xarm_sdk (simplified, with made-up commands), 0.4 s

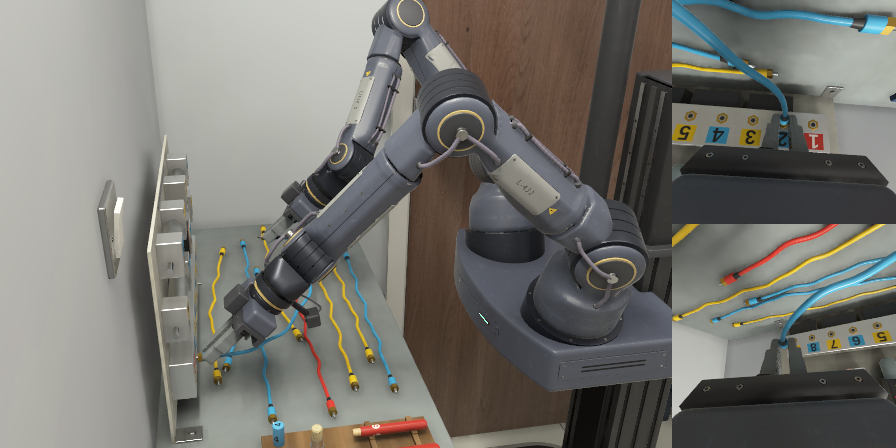R 534 -184 131, 68 -22 -70, 31 95 1, 11. L 657 128 84, 72 1 -70, -1 100 0, 11. Base. Camera 617 1055 727, -15 -89 -42, -99 17 0
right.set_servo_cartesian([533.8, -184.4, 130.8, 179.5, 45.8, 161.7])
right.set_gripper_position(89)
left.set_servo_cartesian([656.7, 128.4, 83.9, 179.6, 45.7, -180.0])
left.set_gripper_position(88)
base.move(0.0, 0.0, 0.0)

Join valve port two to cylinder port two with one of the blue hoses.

right.set_servo_cartesian([534.4, -184.4, 130.6, 179.6, 45.7, 161.8])
right.set_gripper_position(0)
left.set_servo_cartesian([670.9, 131.2, 87.2, 179.4, 47.2, -179.8])
left.set_gripper_position(4)
base.move(0.1, 0.0, 0.0)
